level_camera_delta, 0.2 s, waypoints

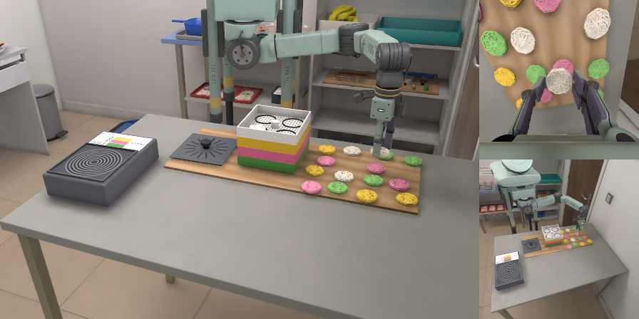R 368 566 1071, 1 100 0, 53 -1 85, 49. Base. Camera 656, -1 49 87, 100 2 0

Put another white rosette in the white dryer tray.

R458476507500482501498 B500500500
